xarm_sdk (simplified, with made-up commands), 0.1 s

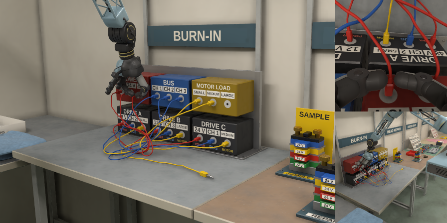R 877 184 1038, 28 15 -95, -23 97 9, 7, tips 0 -17 158, 30 125 156, 0 14 160, -30 123 159. Camera -127 -1266 1330, 62 76 -20, 77 -63 -3
arm.set_servo_cartesian([877.0, 184.2, 1038.1, 174.8, 18.0, -168.0])
arm.set_gripper_position(42)
arm.move_thumb(0.0, -16.7, 158.2)
arm.move_index(30.3, 125.2, 156.2)
arm.move_middle(0.0, 14.1, 160.4)
arm.move_ring(-30.3, 122.6, 159.0)

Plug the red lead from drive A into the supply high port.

arm.set_servo_cartesian([877.2, 184.7, 1038.1, 174.8, 18.0, -168.0])
arm.set_gripper_position(23)
arm.move_thumb(0.0, -18.1, 158.1)
arm.move_index(30.3, 125.1, 156.3)
arm.move_middle(0.0, 9.1, 160.4)
arm.move_ring(-30.3, 124.6, 157.0)
